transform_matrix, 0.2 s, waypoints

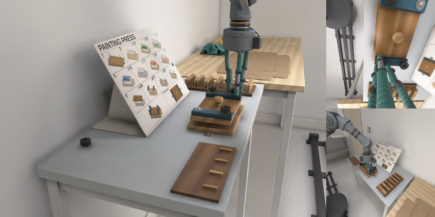R 523 -291 80, 0 0 -100, 66 75 0, 27. Base. Camera 386 721 416, 34 -86 -37, -93 -36 -2
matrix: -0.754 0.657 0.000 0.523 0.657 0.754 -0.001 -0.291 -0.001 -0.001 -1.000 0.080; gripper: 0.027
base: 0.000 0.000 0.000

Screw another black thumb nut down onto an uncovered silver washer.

matrix: -0.668 0.744 0.000 0.522 0.744 0.668 -0.001 -0.290 -0.001 -0.001 -1.000 0.080; gripper: 0.000
